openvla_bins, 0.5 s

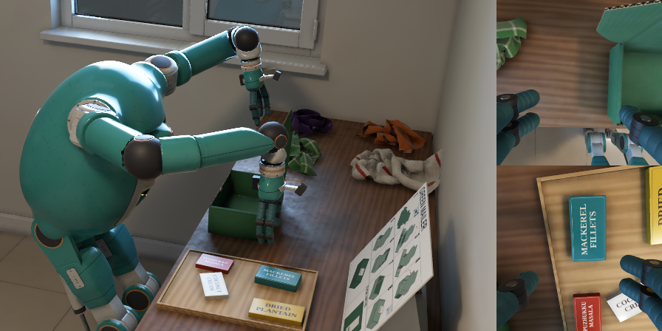R 55 152 1671, 0 92 39, -29 37 -88, 73, tips 0 -46 145, 12 45 147, -12 44 146. L 37 -150 2106, 18 92 34, -24 38 -90, 72, tips 0 45 146, 12 -43 147, -12 -44 146. Base. Camera 1787, 7 -91 -41

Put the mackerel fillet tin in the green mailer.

163 165 119 131 126 142 149 128 128 128 128 128 128 128 128 128 128 128 128 128 128 128 145 128 128 128 128 128 128 128 128 128 128 128 128
